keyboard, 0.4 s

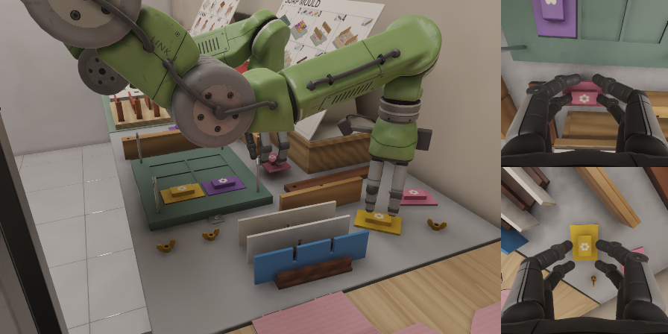R 227 356 574, 0 100 0, 38 0 92, 33, tips 18 -25 147, 18 25 146, -18 25 147, -18 -24 147. L 29 363 762, 1 100 0, -40 0 92, 15, tips 18 19 144, 18 -13 142, -18 -27 146, -18 28 146. Base. Camera 407, 0 45 89, 100 1 0

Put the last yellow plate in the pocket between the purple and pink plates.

R> x1 L> a49 r8 w7 q35 x1 index 0 1 0 middle 0 0 1 ring 0 -1 0
